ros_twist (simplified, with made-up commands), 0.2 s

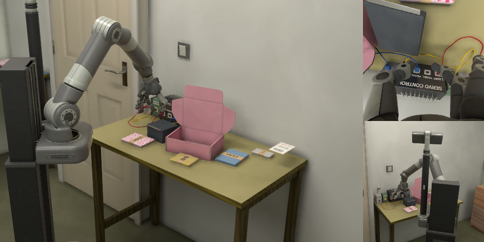R 462 497 133, 26 19 -95, -75 66 -7, 38, tips 0 -32 176, 30 117 164, 0 30 178, -30 116 164. Camera 407 -1860 987, 7 93 -37, 100 -7 2

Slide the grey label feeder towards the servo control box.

twist: {linear: {x: -0.115, y: -0.189, z: 0.002}, angular: {x: -0.08, y: 0.17, z: -0.16}}
gripper: {position: 0.039}
thumb: {thumb_x: 0.000, thumb_y: 0.000, thumb_z: 0.000}
index: {index_x: 0.000, index_y: 0.008, index_z: -0.008}
middle: {middle_x: 0.000, middle_y: 0.000, middle_z: 0.000}
ring: {ring_x: 0.000, ring_y: 0.011, ring_z: -0.008}
